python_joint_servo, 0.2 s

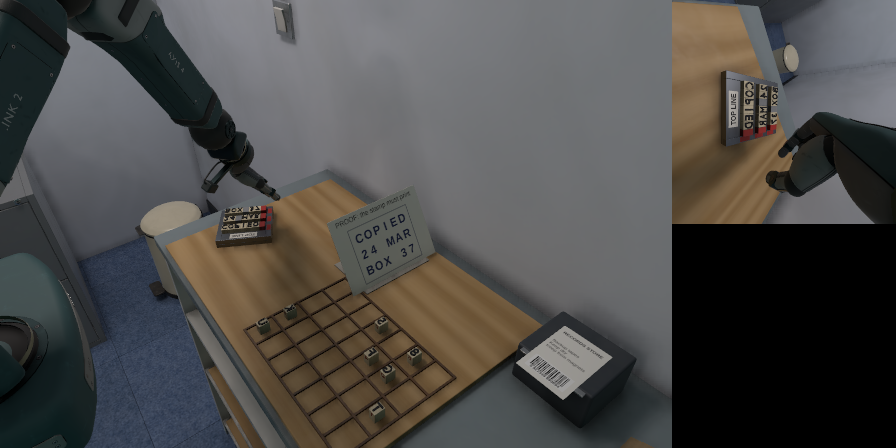R joints -36 44 103 -4 -66, 561 339 116, 55 -27 -79, 7 96 -29, 14, tips 15 27 124, 15 67 125, 7 43 74. Torso joints 717. Base. Camera 207 -482 655, 43 69 -58, 82 -57 -6
arm.servo_j([-0.636, 0.767, 1.802, -0.072, -1.150])
arm.gripper.move(0.014)
arm.move_thumb(0.015, 0.027, 0.124)
arm.move_index(0.015, 0.067, 0.125)
arm.move_middle(0.007, 0.043, 0.074)
torso.move(0.717)
base.move(0.000, 0.000, 0.000)

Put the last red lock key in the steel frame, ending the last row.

finish()
